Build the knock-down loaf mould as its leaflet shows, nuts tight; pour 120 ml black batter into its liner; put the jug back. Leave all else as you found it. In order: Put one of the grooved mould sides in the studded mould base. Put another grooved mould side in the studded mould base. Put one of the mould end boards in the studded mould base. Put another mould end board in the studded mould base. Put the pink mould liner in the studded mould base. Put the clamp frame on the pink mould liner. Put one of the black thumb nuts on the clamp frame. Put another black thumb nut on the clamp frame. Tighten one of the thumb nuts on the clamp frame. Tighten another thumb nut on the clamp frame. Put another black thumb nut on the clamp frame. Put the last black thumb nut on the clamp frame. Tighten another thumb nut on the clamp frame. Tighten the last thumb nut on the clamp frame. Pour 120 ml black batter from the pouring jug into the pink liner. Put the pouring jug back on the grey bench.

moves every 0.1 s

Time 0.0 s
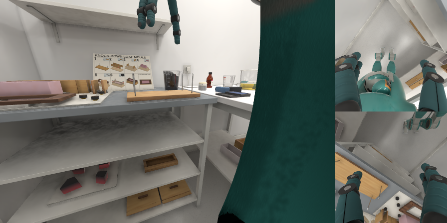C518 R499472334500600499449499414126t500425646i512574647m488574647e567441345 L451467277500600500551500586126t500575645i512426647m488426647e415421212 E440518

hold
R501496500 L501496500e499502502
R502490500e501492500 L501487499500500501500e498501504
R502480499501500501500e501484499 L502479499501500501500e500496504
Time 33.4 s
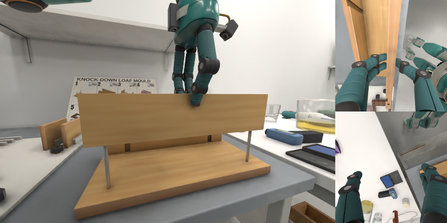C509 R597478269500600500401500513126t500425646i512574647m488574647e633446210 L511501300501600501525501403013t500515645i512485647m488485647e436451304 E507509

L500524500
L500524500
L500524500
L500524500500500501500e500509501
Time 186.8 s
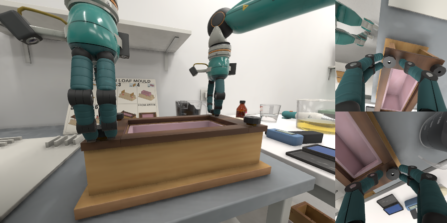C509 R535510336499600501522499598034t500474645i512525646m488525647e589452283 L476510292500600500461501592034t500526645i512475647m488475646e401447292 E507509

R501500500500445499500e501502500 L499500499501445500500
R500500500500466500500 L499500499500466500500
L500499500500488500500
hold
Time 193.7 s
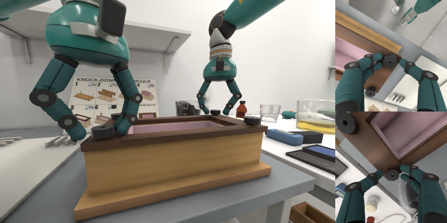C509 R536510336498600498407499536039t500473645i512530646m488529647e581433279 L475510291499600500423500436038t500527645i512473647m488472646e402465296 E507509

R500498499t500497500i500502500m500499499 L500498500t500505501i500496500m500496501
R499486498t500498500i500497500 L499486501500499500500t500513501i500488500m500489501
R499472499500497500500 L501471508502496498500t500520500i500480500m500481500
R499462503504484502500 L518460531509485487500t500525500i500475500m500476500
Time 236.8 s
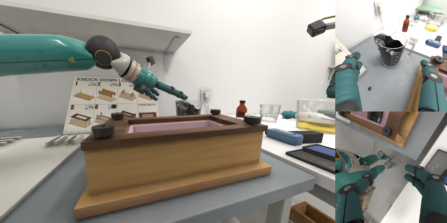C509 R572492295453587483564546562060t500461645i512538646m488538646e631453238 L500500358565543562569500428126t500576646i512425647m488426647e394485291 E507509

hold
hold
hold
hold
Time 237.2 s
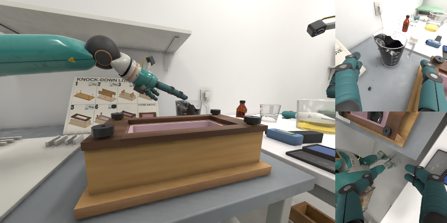C509 R572492295453587483564546562060t500461645i512538646m488538646e631453238 L500500358565543562569500428126t500576646i512425647m488426647e394485291 E507509

hold
hold
hold
hold
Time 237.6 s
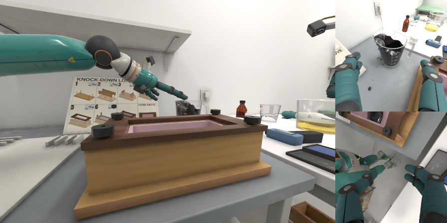C509 R572492295453587483564546562060t500461645i512538646m488538646e631453238 L500500358565543562569500428126t500576646i512425647m488426647e394485291 E507509

hold
hold
hold
hold
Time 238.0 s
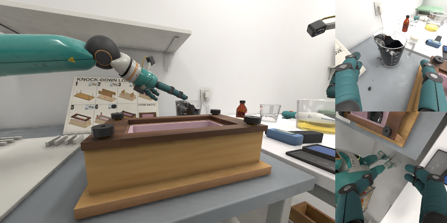C509 R572492295453587483564546562060t500461645i512538646m488538646e631453238 L500500358565543562569500428126t500576646i512425647m488426647e394485291 E507509

hold
hold
hold
hold
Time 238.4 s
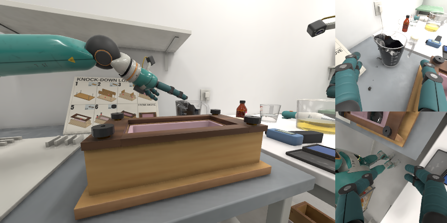C509 R572492295453587483564546562060t500461645i512538646m488538646e631453238 L500500358565543562569500428126t500576646i512425647m488426647e394485291 E507509

hold
hold
hold
hold
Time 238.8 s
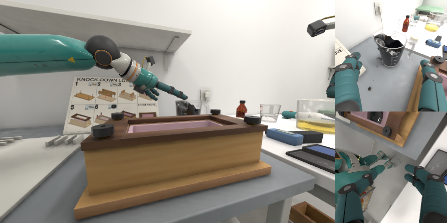C509 R572492295453587483564546562060t500461645i512538646m488538646e631453238 L500500358565543562569500428126t500576646i512425647m488426647e394485291 E507509

hold
hold
hold
hold
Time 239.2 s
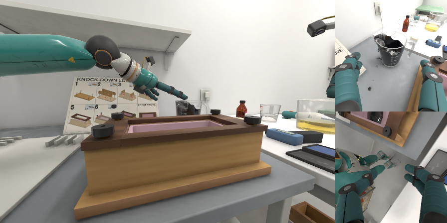C509 R572492295453587483564546562060t500461645i512538646m488538646e631453238 L500500358565543562569500428126t500576646i512425647m488426647e394485291 E507509

hold
hold
hold
hold
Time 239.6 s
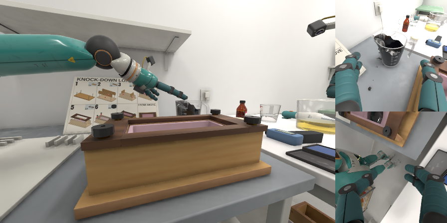C509 R572492295453587483564546562060t500461645i512538646m488538646e631453238 L500500358565543562569500428126t500576646i512425647m488426647e394485291 E507509

hold
hold
hold
hold
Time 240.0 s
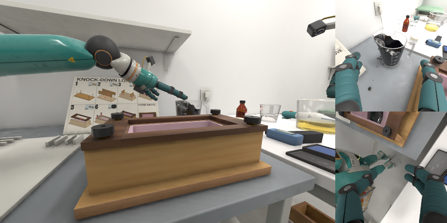C509 R572492295453587483564546562060t500461645i512538646m488538646e631453238 L500500358565543562569500428126t500576646i512425647m488426647e394485291 E507509

hold
hold
hold
hold
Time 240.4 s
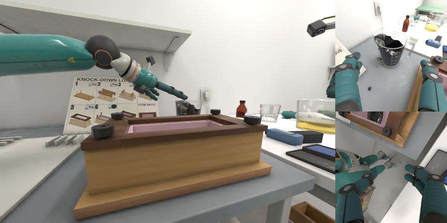C509 R572492295453587483564546562060t500461645i512538646m488538646e631453238 L500500358565543562569500428126t500576646i512425647m488426647e394485291 E507509

hold
hold
hold
hold
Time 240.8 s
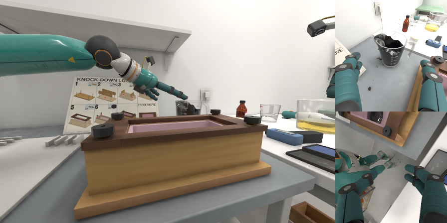C509 R572492295453587483564546562060t500461645i512538646m488538646e631453238 L500500358565543562569500428126t500576646i512425647m488426647e394485291 E507509

hold
hold
hold
hold
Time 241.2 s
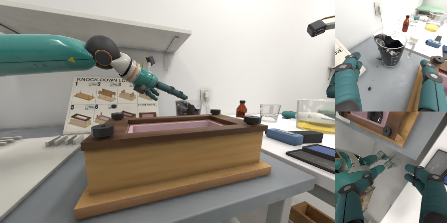C509 R572492295453587483564546562060t500461645i512538646m488538646e631453238 L500500358565543562569500428126t500576646i512425647m488426647e394485291 E507509

hold
hold
hold
hold
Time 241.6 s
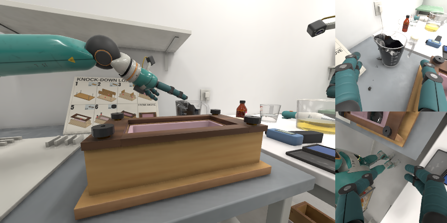C509 R572492295453587483564546562060t500461645i512538646m488538646e631453238 L500500358565543562569500428126t500576646i512425647m488426647e394485291 E507509

hold
hold
hold
hold
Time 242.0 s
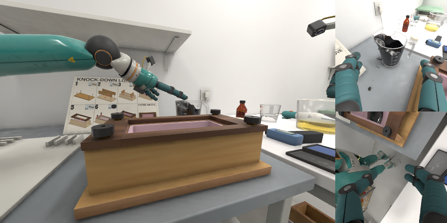C509 R572492295453587483564546562060t500461645i512538646m488538646e631453238 L500500358565543562569500428126t500576646i512425647m488426647e394485291 E507509

hold
hold
hold
hold
